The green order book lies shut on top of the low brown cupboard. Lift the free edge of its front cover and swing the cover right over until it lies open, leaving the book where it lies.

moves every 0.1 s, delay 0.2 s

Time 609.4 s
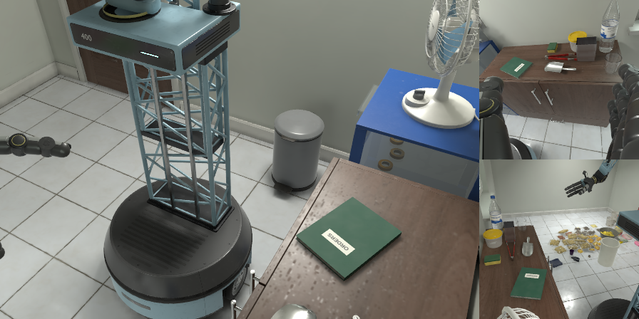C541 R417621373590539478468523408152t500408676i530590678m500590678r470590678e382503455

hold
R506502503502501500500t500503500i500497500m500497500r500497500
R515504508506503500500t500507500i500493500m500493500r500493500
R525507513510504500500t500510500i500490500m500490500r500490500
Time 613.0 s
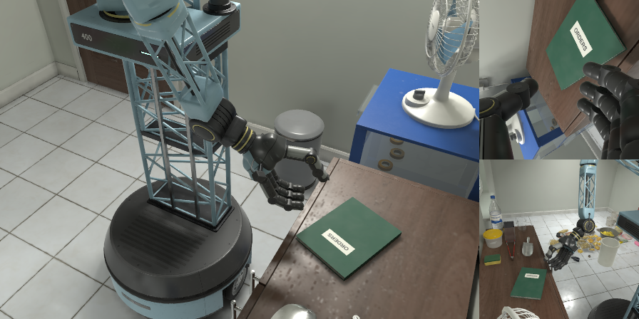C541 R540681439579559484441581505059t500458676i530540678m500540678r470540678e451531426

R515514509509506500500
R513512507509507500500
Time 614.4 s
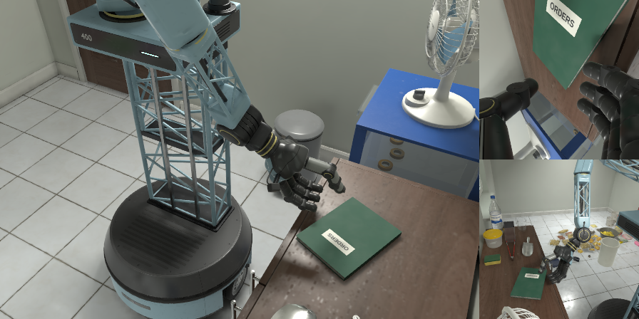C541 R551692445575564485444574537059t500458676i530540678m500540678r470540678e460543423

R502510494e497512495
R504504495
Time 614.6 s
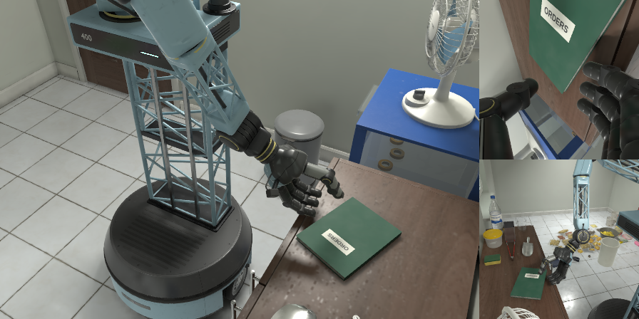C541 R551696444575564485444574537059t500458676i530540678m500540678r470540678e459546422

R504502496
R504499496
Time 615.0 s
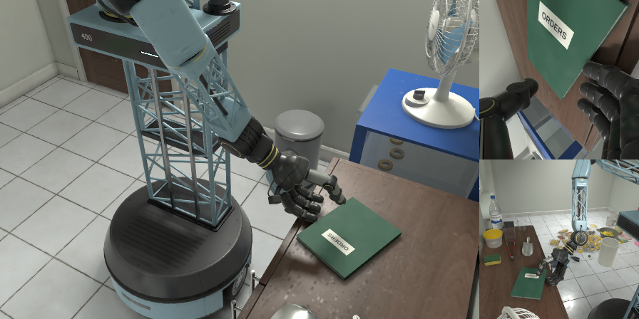C541 R552698442575564485444574537059t500458676i530541678m500540678r470540678e459550421

R501494498i500499500
R501492498
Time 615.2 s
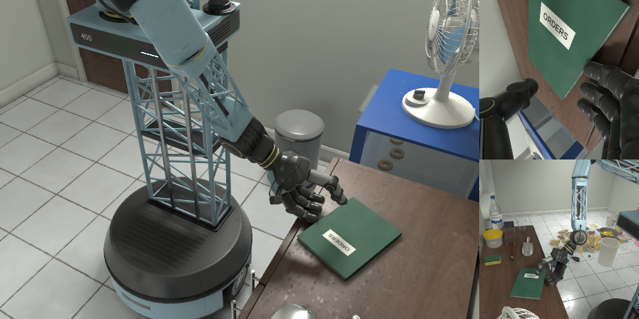C541 R553697441575564485444574537059t500458676i530541678m500540678r470540678e459549421

R501491499
R502486498501501500500i500498500
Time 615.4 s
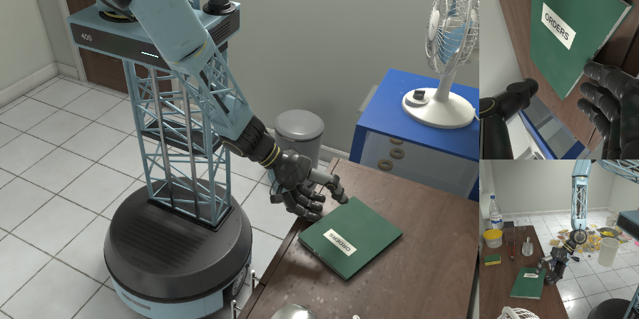C541 R553696440575564485444574537059t500458676i530541678m500540678r470540678e459548421

R502480497
R503475495502501499500e501472512
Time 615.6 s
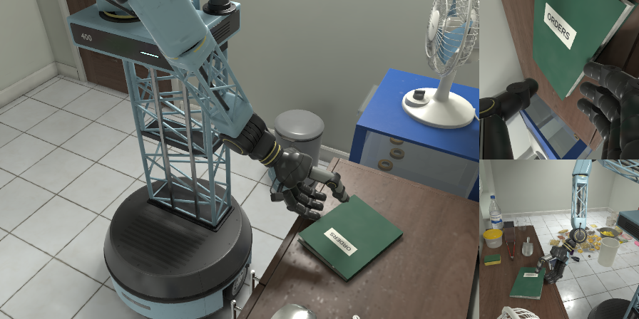C541 R553694440575564485444574538059t500458676i530541678m500540678r470540678e458546422

R505472493503502499500i500499500e504468515
R507471490504503499500i500501500e506465518
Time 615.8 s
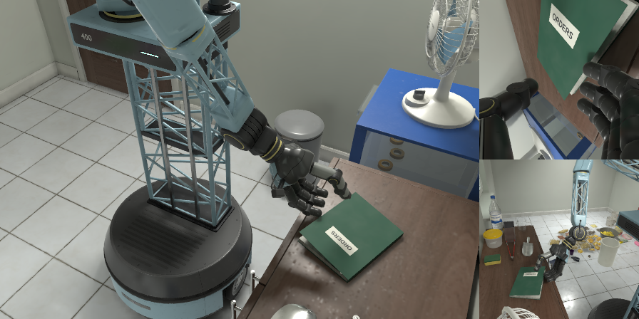C541 R554689439575564485445574539059t500458676i530540678m500540678r470540678e458542423

R508470487504504499500e502467517
R510470484505505499500e496472514
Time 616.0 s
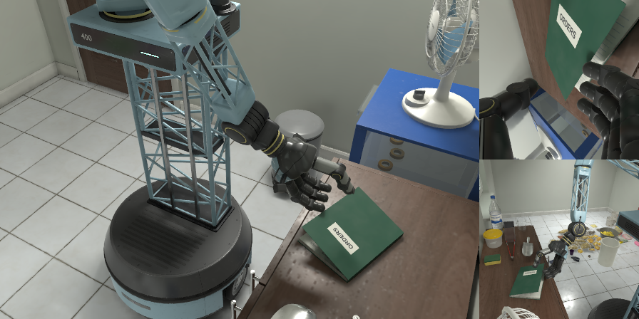C541 R555683438575564485446573542059t500458676i530540678m500540678r470540678e458535426

R512471481506505499500e496475514
R514472478507505499500i500499500e496478513
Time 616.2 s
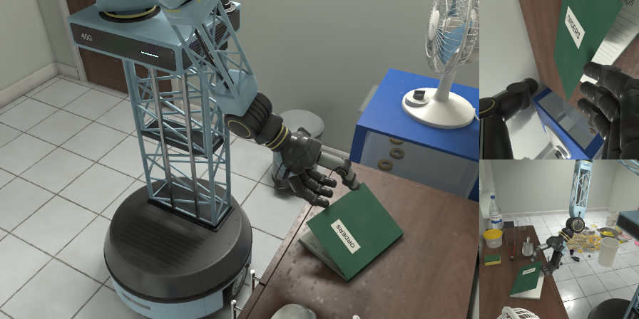C541 R557677435575564485448572546059t500458676i530541678m500540678r470540678e459529430

R516474476507506499500e498481512
R517476473507507498500e493489505
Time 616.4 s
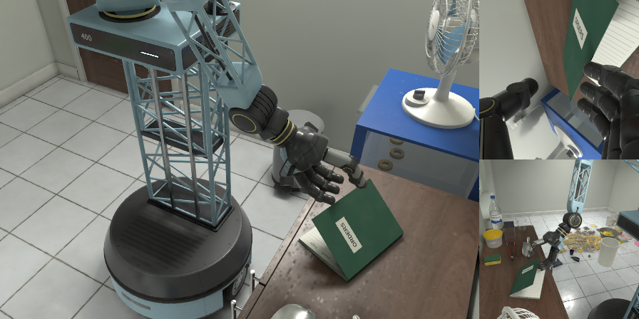C541 R559671431575564485450570551059t500458676i530541678m500540678r470540678e458523433

R517480471508507498500e488498498
R516486472509508498500e490503495
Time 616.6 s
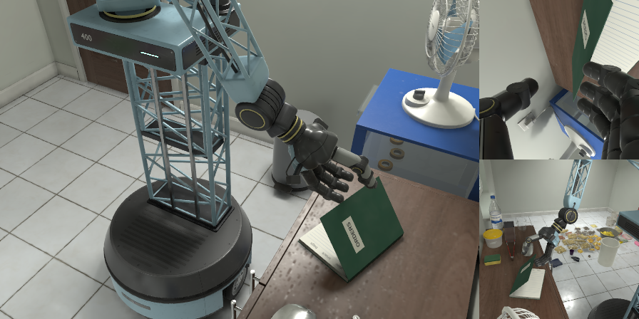C541 R563666426575565485453567557059t500458676i530540678m500540678r470540678e457519435

R513494476510509497500e495508493
R511501479511510497500e494514490
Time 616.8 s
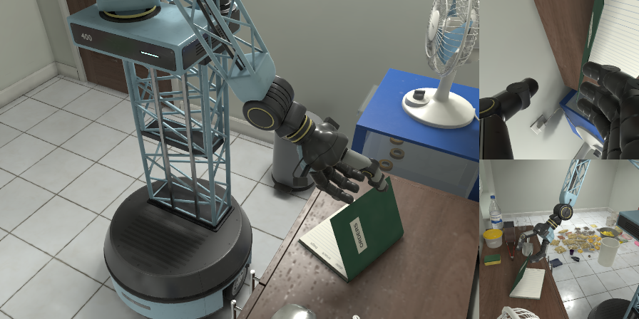C541 R566662420575565485457564564059t500458676i530540678m500540678r470540678e455518435

R507505479511509497500e494516489
R504504486507506498500e496511492
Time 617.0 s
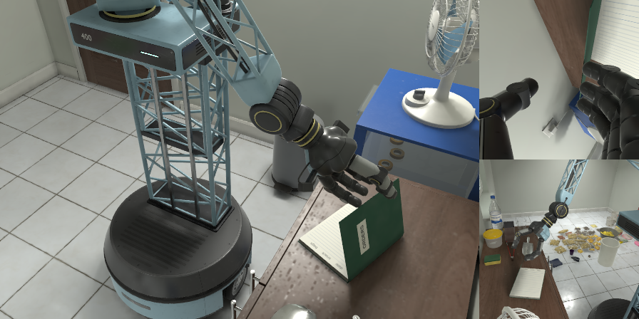C541 R569661415575564485463560571060t500458676i530540678m500540678r470540678e454519434

Re499504497
R500500501
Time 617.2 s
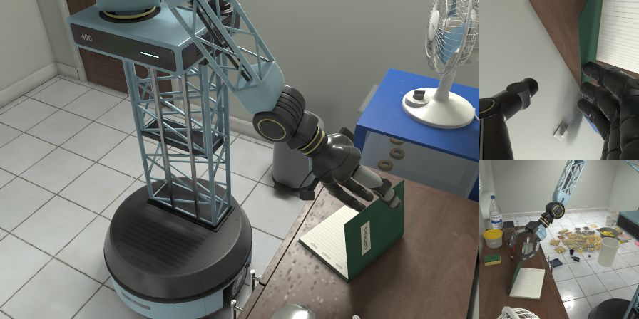C541 R571663410575564485469555578060t500458676i530540678m500540678r470540678e453523432

hold
hold
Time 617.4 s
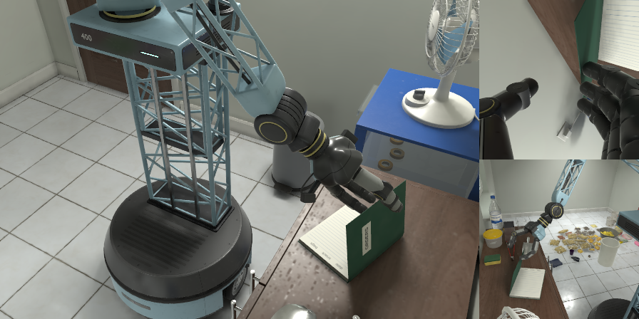C541 R571663410575564485469554578060t500458676i530540678m500540678r470540678e452524431

hold
R504513495503498500500e494520487
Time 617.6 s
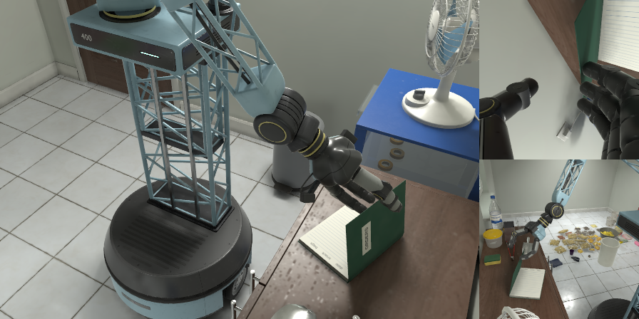C541 R571663410575564485469554578060t500458676i530540678m500540678r470540678e452524431

R508526488507496499500e484542474
R507533482511500499500e478554469
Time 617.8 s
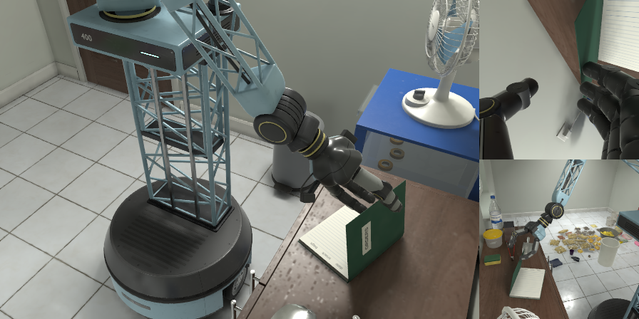C541 R571663410575564485469554578060t500458676i530540678m500540678r470540678e452524431

R505530482514506499500t500499500i500501500e474555472
R503525485516509499500t500496500i500504500m500504500r500504500e473554476
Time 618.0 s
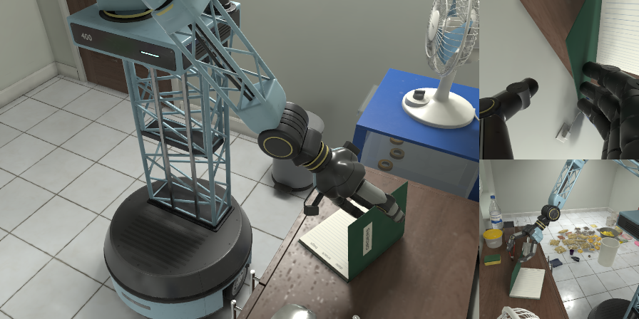C541 R573670407576565491467550580060t500458676i530540678m500541678r470541678e450531426

R502524486516510499500t500499500i500501500m500501500r500501500e475550481
R502520486516510499500t500496500i500504500m500503500r500503500e478546485
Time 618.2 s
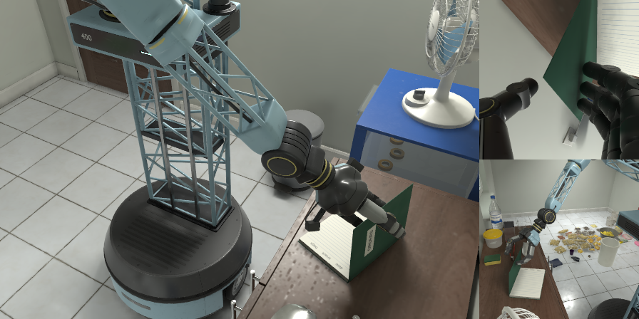C541 R574675404576565494472541587060t500457676i530540678m500541678r470541678e445543420

R503516488516510500500t500499500i500501500m500501500r500501500
R505512487515510500500t500496500i500504500m500504500r500504500
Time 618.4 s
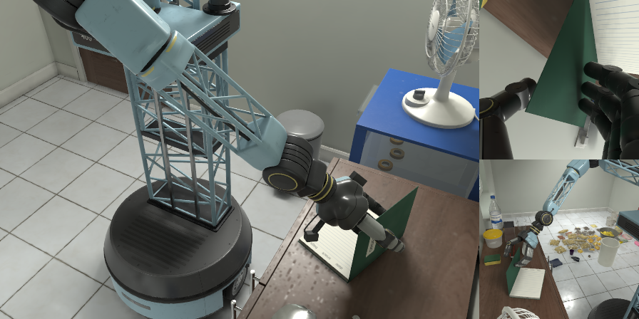C541 R575680401575566496478530593063t500456676i530542678m500542678r470542678e440553416

R507511486514510500500t500499500i500501500m500501500r500501500e493529495
R508510486513510501500t500496500i500504500m500504500r500504500e500526496
